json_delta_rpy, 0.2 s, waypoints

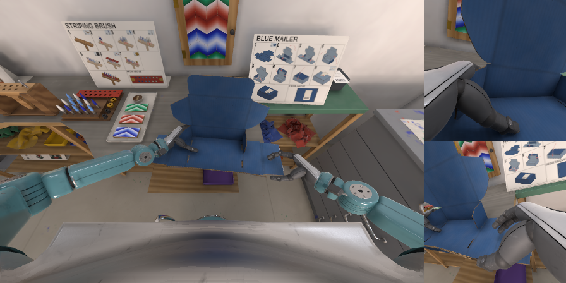R 328 -220 55, 9 86 -50, 100 -10 0, 63, tips 15 8 124, 21 86 125, 4 86 125. L 471 70 22, 6 -86 -50, -98 5 -19, 87, tips 18 4 124, 21 -98 126, 4 -97 125. Base. Head 0 57. Camera 127 0 539, 54 0 -84, 0 -100 0

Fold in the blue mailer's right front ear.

{"right": {"position": {"x": -64.1, "y": 7.4, "z": -8.9}, "rotation": {"roll": -3.5, "pitch": 0.5, "yaw": 0.0}, "thumb": {"thumb_x": 0.1, "thumb_y": -0.3, "thumb_z": 0.0}, "index": {"index_x": 0.0, "index_y": -0.2, "index_z": 0.0}, "middle": {"middle_x": 0.0, "middle_y": -0.2, "middle_z": 0.0}}, "left": {"position": {"x": -3.4, "y": 0.0, "z": -9.3}, "rotation": {"roll": 1.2, "pitch": -1.9, "yaw": -0.4}, "grip": 0.87, "thumb": {"thumb_x": -27.9, "thumb_y": -2.0, "thumb_z": -4.3}, "index": {"index_x": 0.0, "index_y": 3.2, "index_z": -0.1}, "middle": {"middle_x": 0.0, "middle_y": 0.3, "middle_z": -0.1}}, "base": {"forward": 0.0, "left": -0.2, "turn_left": 0.0}, "head": {"pan": 0.1, "tilt": -0.1}}
